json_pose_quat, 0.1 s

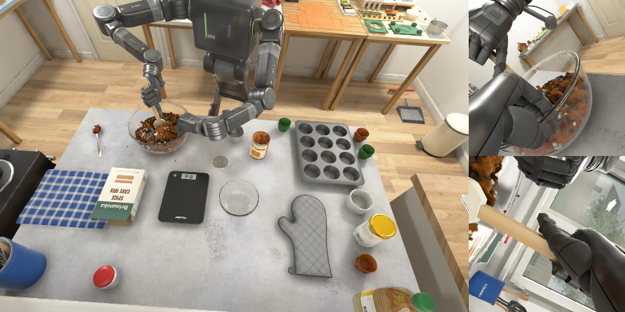R 565 -128 225, 93 -28 -24, 29 96 -1, 0, tips 66 96 77, 22 42 57, 5 44 53, -13 42 47, -29 39 45. L 498 21 104, -11 -40 -91, 23 88 -42, 0, tips 17 -38 124, 21 -53 125, 3 -49 125, -12 -47 122, -27 -53 109. Base. Camera 1067 416 865, -55 -17 -82, -35 94 4
{"right": {"position": [0.565, -0.128, 0.225], "rotation": [0.608, 0.111, 0.781, -0.093], "gripper": 0.000, "thumb": [0.066, 0.096, 0.077], "index": [0.022, 0.042, 0.057], "middle": [0.005, 0.044, 0.053], "ring": [-0.013, 0.042, 0.047], "little": [-0.029, 0.039, 0.045]}, "left": {"position": [0.498, 0.021, 0.104], "rotation": [0.029, -0.125, -0.969, 0.210], "gripper": 0.000, "thumb": [0.017, -0.038, 0.124], "index": [0.021, -0.053, 0.125], "middle": [0.003, -0.049, 0.125], "ring": [-0.012, -0.047, 0.122], "little": [-0.027, -0.053, 0.109]}, "base": [0.000, 0.000, 0.000]}

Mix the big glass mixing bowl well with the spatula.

{"right": {"position": [0.576, -0.110, 0.278], "rotation": [0.593, 0.157, 0.776, -0.142], "thumb": [0.064, 0.095, 0.079], "index": [0.023, 0.045, 0.056], "middle": [0.006, 0.047, 0.053], "ring": [-0.012, 0.043, 0.047], "little": [-0.028, 0.040, 0.043]}, "left": {"position": [0.497, 0.017, 0.104], "rotation": [0.029, -0.128, -0.968, 0.213], "thumb": [0.012, -0.073, 0.105], "index": [0.019, -0.032, 0.114], "middle": [0.005, -0.041, 0.120], "ring": [-0.012, -0.045, 0.121], "little": [-0.027, -0.052, 0.109]}}
